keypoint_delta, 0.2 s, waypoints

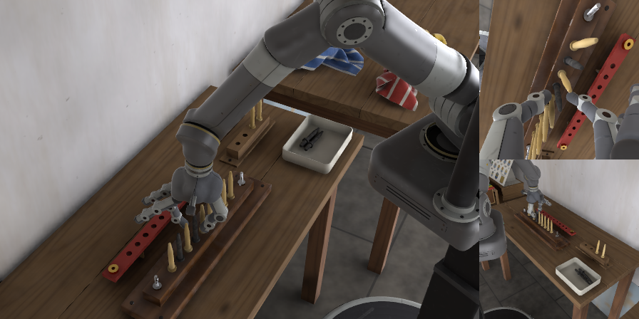R -98 1028 946, -9 100 2, -98 -10 15, 27, tips 0 -26 176, 30 124 157, 0 24 178, -30 123 158. Base. Camera 1965, 1 66 75, 100 -1 0

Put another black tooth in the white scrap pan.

R500500500495499501505500500t500504500i500499500m500496500r500501499 B500500500
